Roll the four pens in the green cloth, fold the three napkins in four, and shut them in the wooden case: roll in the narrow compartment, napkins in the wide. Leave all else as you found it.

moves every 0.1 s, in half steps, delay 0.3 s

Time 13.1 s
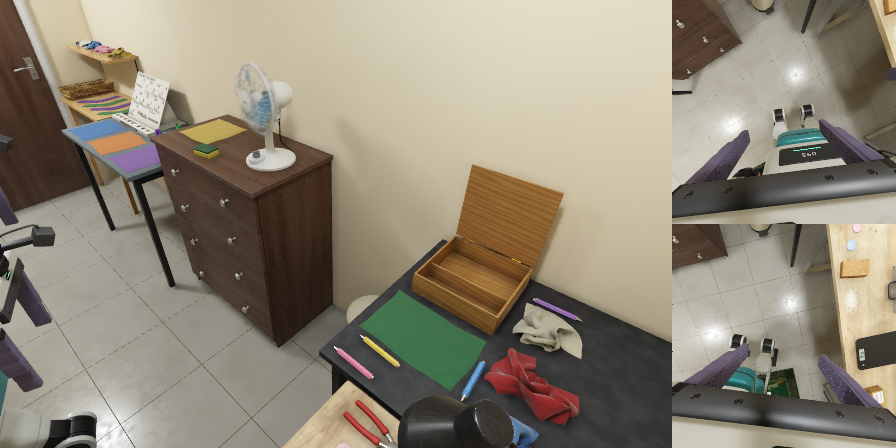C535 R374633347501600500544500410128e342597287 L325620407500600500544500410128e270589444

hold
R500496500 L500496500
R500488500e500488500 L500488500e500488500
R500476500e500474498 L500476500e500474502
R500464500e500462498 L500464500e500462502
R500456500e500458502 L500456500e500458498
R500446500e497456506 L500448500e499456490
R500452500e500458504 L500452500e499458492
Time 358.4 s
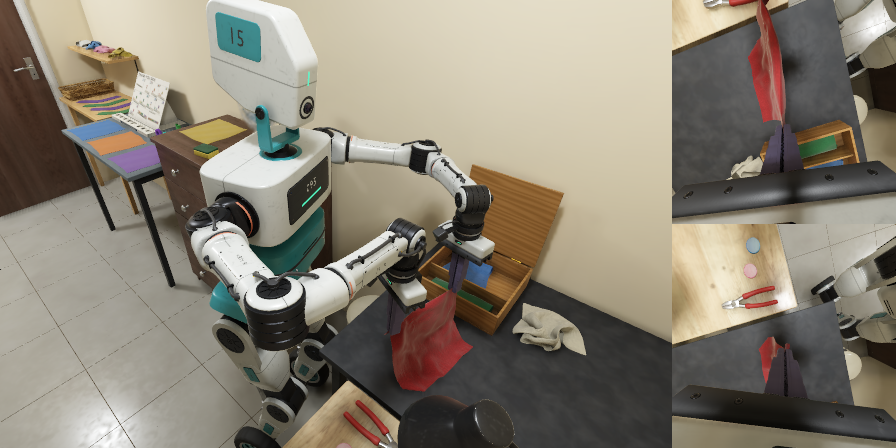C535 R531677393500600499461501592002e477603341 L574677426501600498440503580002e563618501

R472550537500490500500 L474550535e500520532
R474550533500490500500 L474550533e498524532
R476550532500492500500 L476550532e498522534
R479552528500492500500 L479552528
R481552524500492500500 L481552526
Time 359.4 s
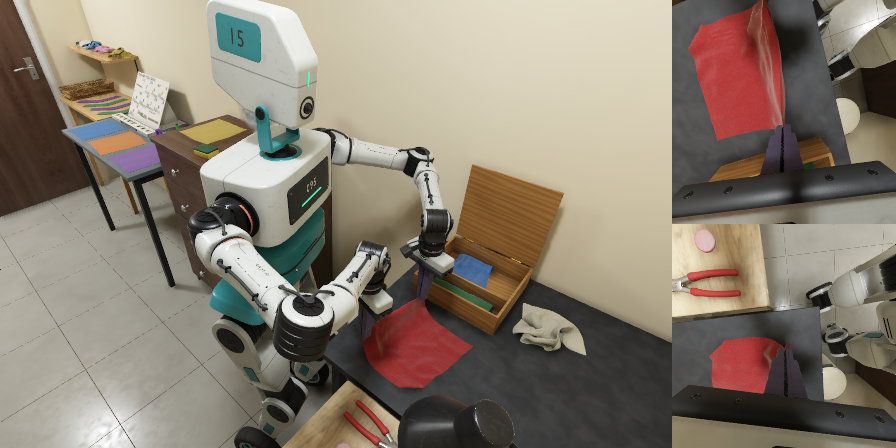C535 R517704411499600500446499584002e485616346 L560704444500600500440500580002e563631519

R488530517500494500500 L488530517e494512513
R491522513 L488524515
R491518511500498500500 L491520513
R493514509500496500500 L493514509
R493510509 L495510508
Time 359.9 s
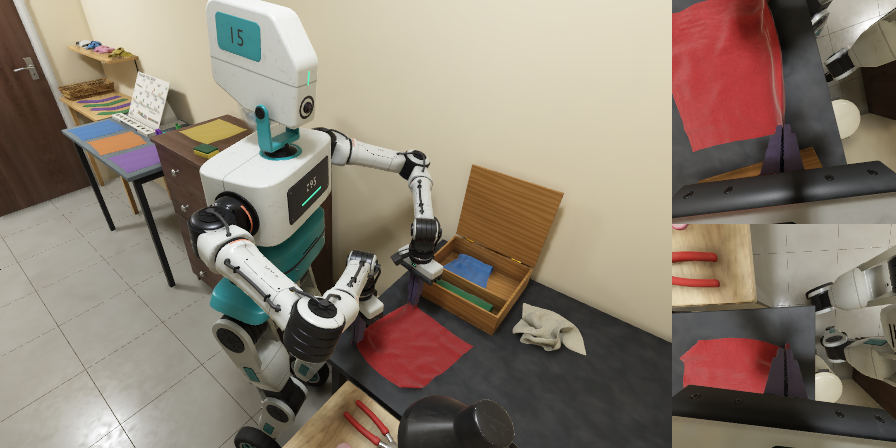C535 R513714417500600500441500581002e489622350 L556714450500600500440500580002e561636524

hold
hold
L500500500
hold
R500500500500500500510 L500500500500500500510
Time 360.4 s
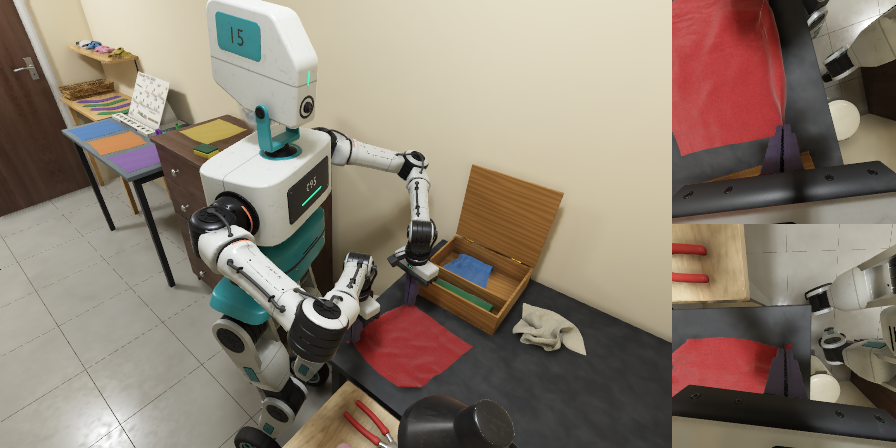C535 R511717419499600500440500580002e490625351 L555717452500600500440500580002e560638526

hold
hold
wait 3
R500500500500500500511 L500500500500500500511
hold
R500500500500500500511 L500500500500500500511
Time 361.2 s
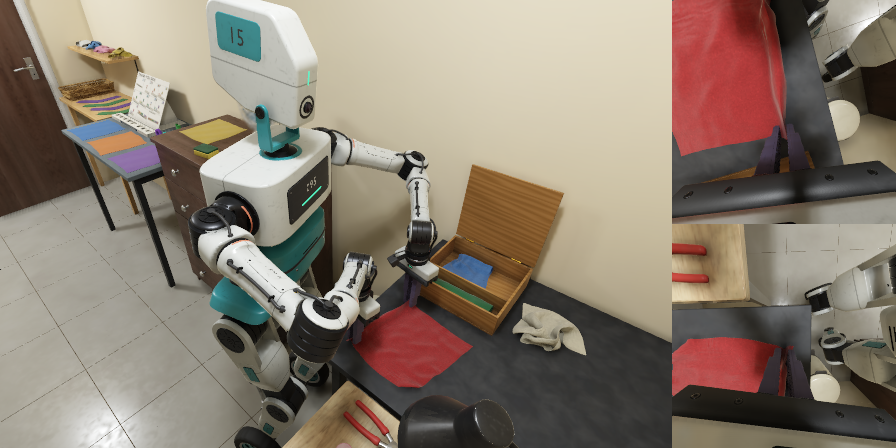C535 R511717419499600500440500580012e490625351 L555717452500600500440500580012e560638526

hold
hold
hold
R500480502 L498478502
R500462504 L498460504
R500466502 L500466500
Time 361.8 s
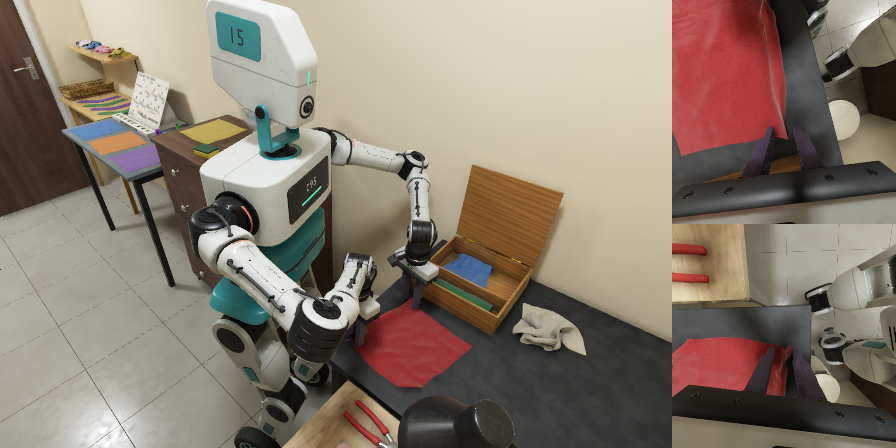C535 R511717419499600500440500580034e490625351 L555717452500600500440500580034e560638526

R505482494 L505484494
R514494479 L517494478
R524500464500502500500 L528498461
R534500449 L538500446
R539500440 L543500438
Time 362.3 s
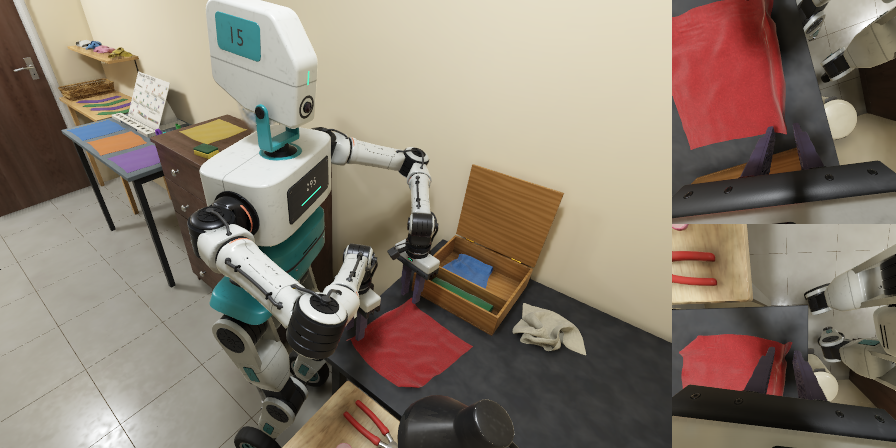C535 R512711419500600500440500580034e490621351 L555711452500600500440500580034e561635526

R541500440500502500500 L545500439500500500500
R534500447 L540500446
R522500468 L524500468
L507500489
hold
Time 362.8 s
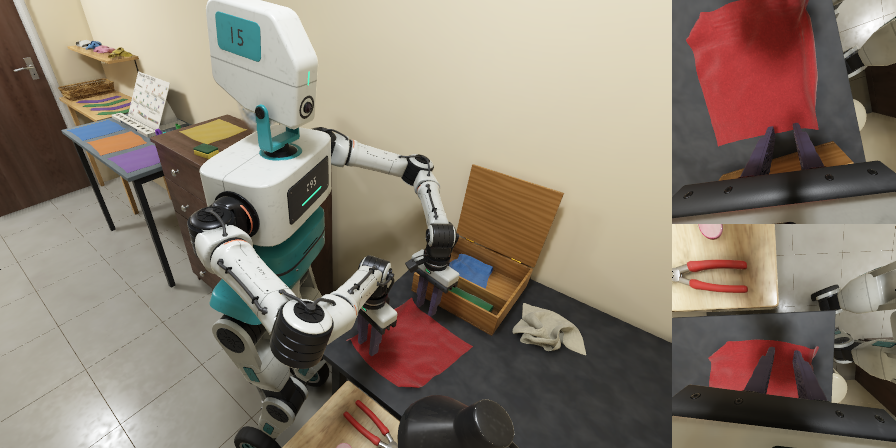C535 R521710405499600500441500581034e484619345 L565711438499600500439499580034e562636512

hold
R500510500 L500510502
R502520498500498500500 L498520504
R504526498 L498526504
R506526499500498500500 L500526502
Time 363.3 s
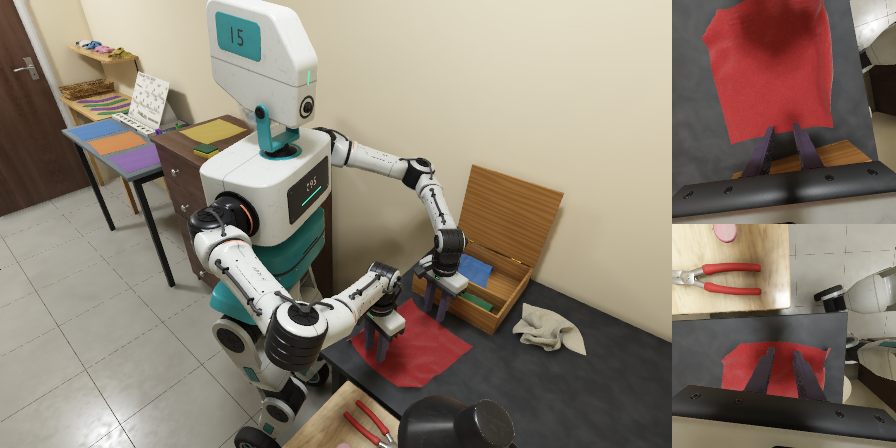C535 R524710402499600500441500581034e482619344 L568710433500600500440500580034e562635508

R504524500 L500524502
R502520500 L498522500
R500516500 L498516500
R500512500 L500510500
L502506500
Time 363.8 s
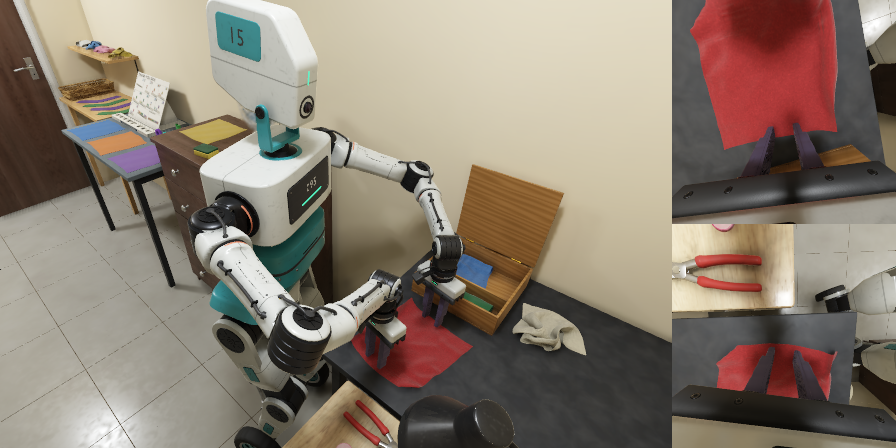C535 R524717401499600500440499580034e483622345 L568717434500600500439500580034e561638508

hold
hold
hold
hold
R500502500 L500502500
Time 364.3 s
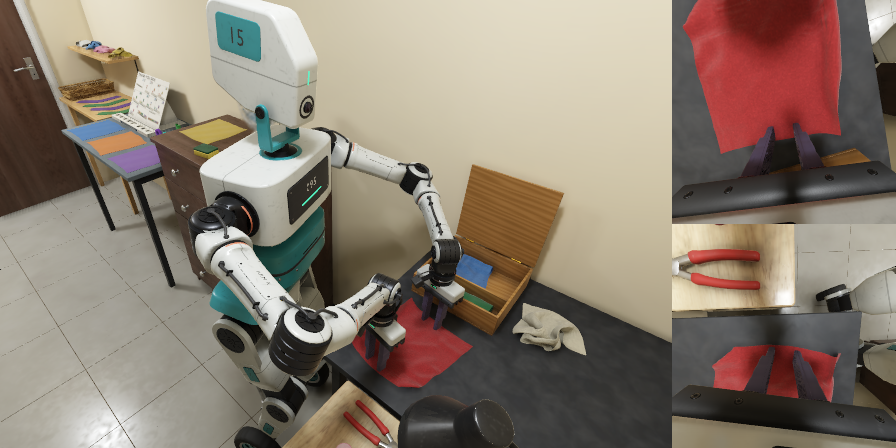C535 R525719401499600500440500580034e484624345 L568719434500600500440500580034e560640508

L500506500
R500504500 L500506500
L500508502
hold
R500504500500498500500
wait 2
R500504500500500500494 L500508500500500500494
hold
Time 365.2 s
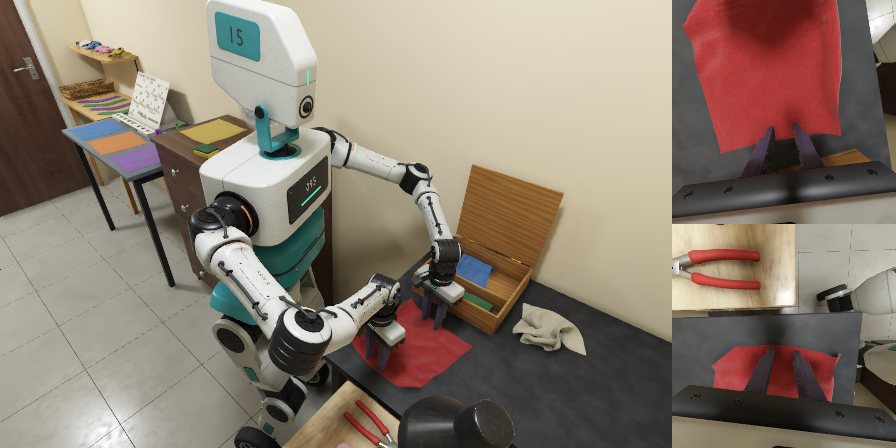C535 R525719401500600500440500580034e484624345 L568720434500600500440500580034e560640508

R500506500 L500506502
hold
L500506500
R498508498
R498508498502500500496 L500506500500500500497
L500506500500500500497
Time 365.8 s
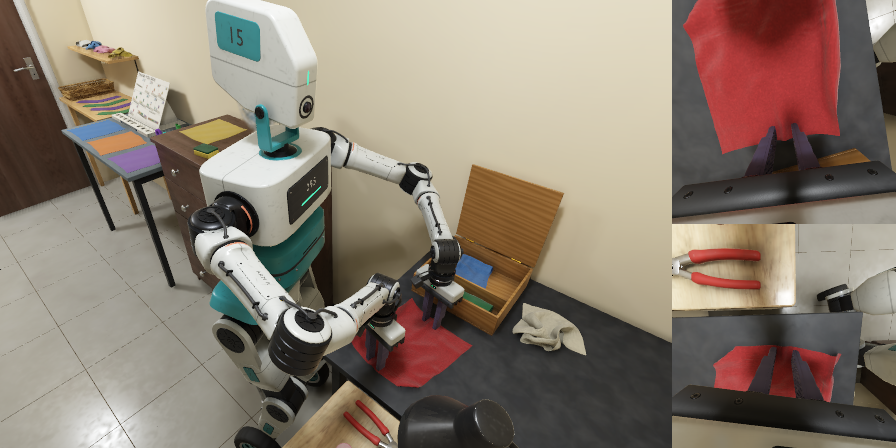C535 R525719401500600500440500580028e484624345 L568720434500600500440500580028e560640508

hold
R498508500500500502500
R498506500500500502496 L500506500500500502495
hold
hold
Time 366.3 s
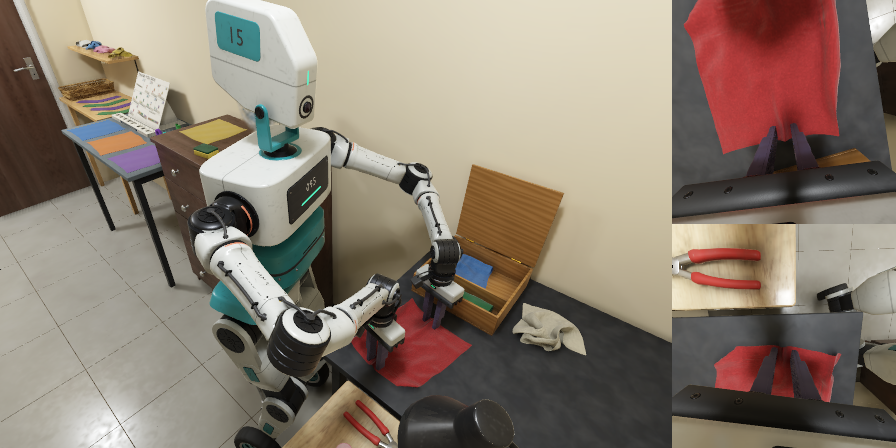C535 R525719401501600500440500580024e483624345 L568720434500600500440500580025e560640508

hold
R498506500500500500495 L500508502500500500496
hold
hold
hold
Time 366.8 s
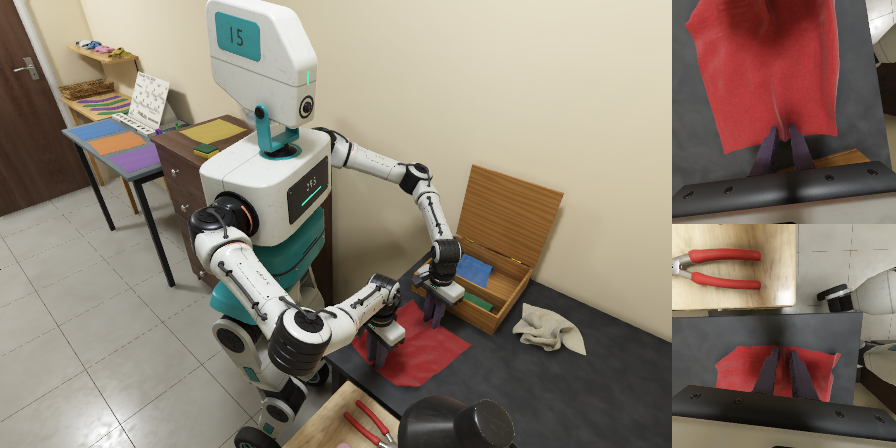C535 R525719401500600500440500580016e483624345 L568720434500600500440500580017e560640508

R500506500500500502496 L500506502502500500495
hold
L500508500
hold
R500506500502500500497 L500508502500500502497
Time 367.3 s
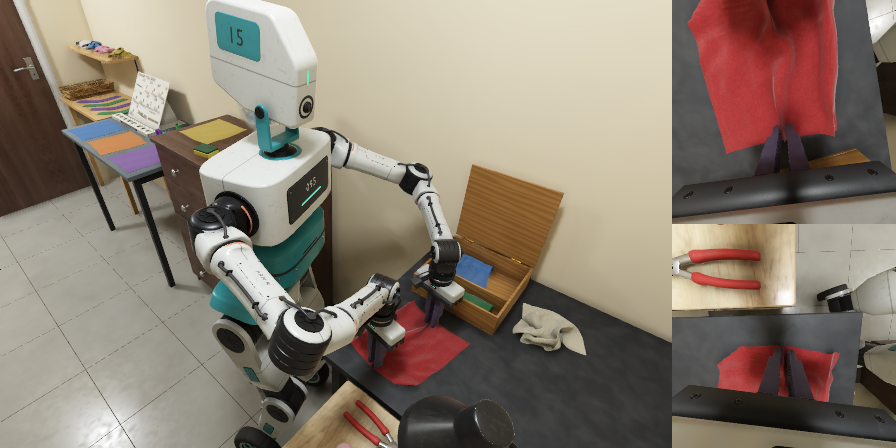C535 R525719401500600500440500580012e484624345 L568720434500600500440500580012e560640508

hold
hold
R498508500
R498508500500500500497 L500508502500500500497
hold
R498506500500500502505 L500508502500500500505
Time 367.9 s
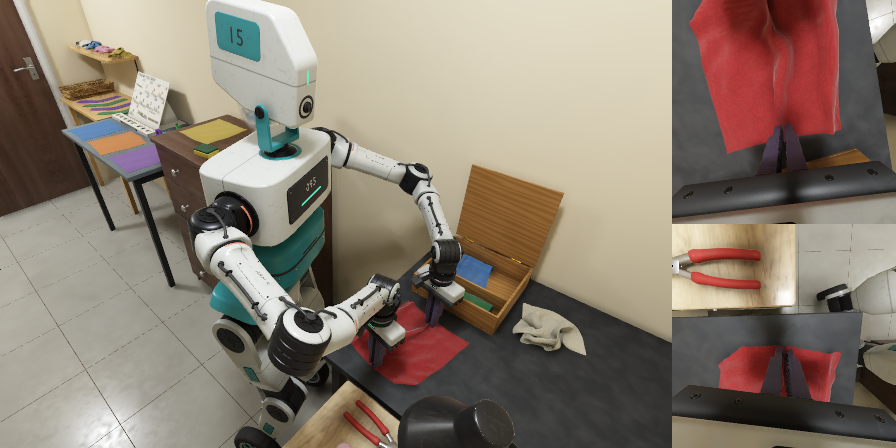C535 R525719401500600500440500580008e483624345 L568720434500600500440500580008e560640508

hold
R498506500500500500495 L500508502502500500495
hold
hold
L500508502500500502500
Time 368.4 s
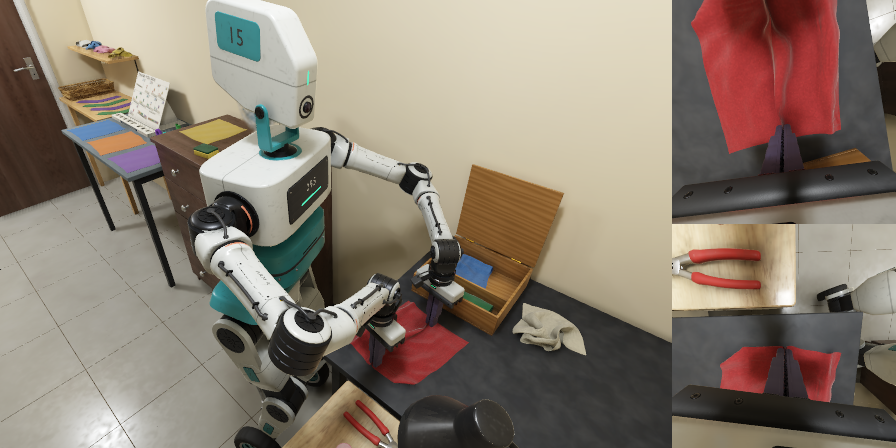C535 R525719401500600500440500580004e484624345 L568720434500600499440501580002e560640508

hold
hold
hold
R500504498
hold
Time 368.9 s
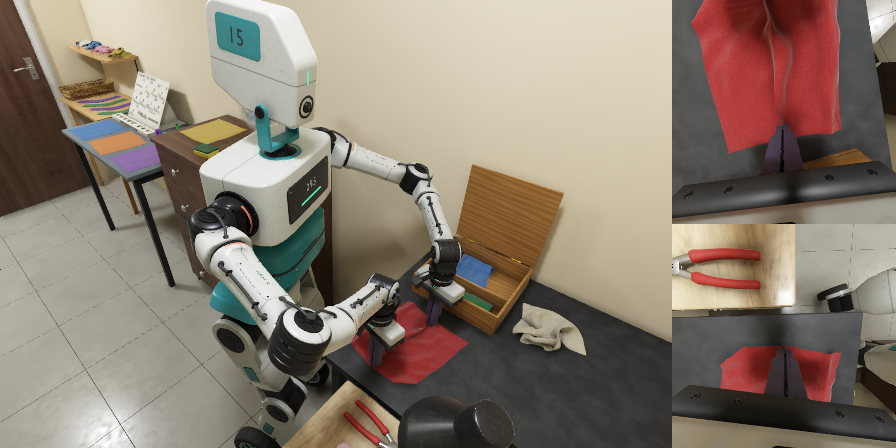C535 R525719401500600500440500580002e483624345 L568720434500600500440500580002e560640508

hold
R498498498 L500500502
R498490498500500502500 L498494502
R500482500 L500484500
R500478500 L500476500
R500474500 L500472500
R500468498 L500468500
R500464498500502500500 L500464500
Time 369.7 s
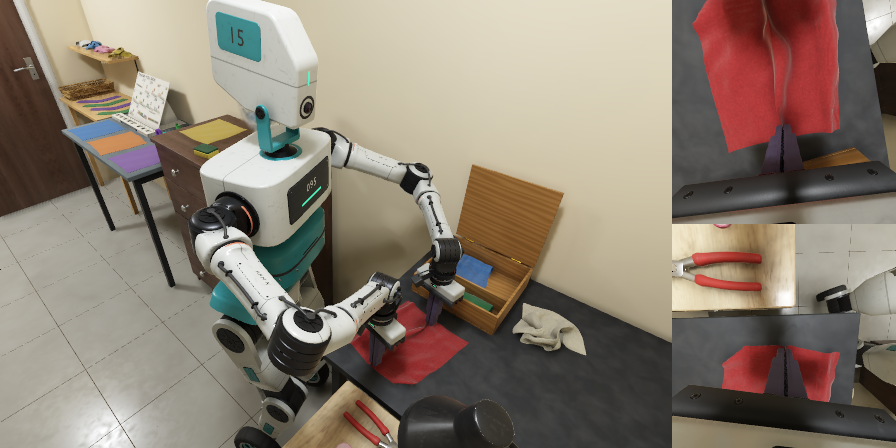C535 R524717401500600500440500580002e483623345 L568718434500600500440500580002e560639508

R500462498 L500460498500502500500
R502456496500506500500 L505456492502506500500
R503454492500508502500 L507454487502508500500
R505452489500508502500 L510452481500508500500
R506452487500508500500 L515450475500508500500
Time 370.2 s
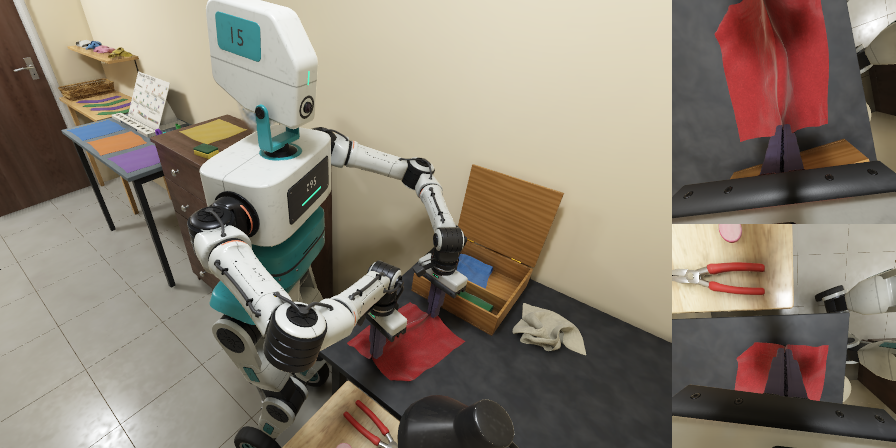C535 R524708401500600500440500580002e482618343 L568709434500600500440500580002e562635509

R507450487500508500500 L515450471500508500500
R508452485500508500500 L517452470500508500500
R510454485500506500500e492472497 L517454470500506500500
R508458485500506500500 L517458472500506498500
R506462485500506500500 L515462473
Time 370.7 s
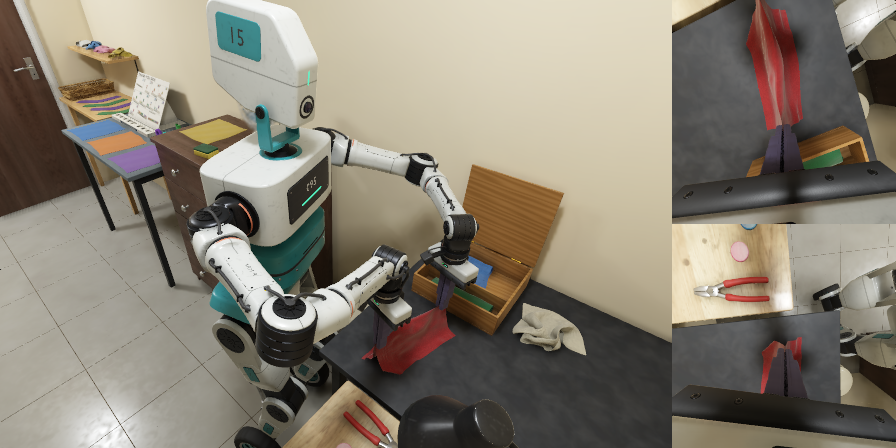C535 R526695398500600500447500585002e479612341 L571695429500600501446499584002e562629503

R505468489500504500500 L513470477500504500500
R505482494 L507482487
hold
hold
hold
